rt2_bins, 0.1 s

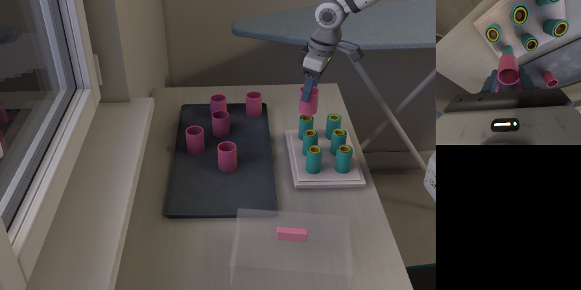R 440 -247 160, 15 -10 -98, 55 84 0, 46. Camera 796 889 821, -8 -82 -57, -99 13 -4

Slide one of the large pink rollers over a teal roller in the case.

0 128 127 123 128 128 128 157
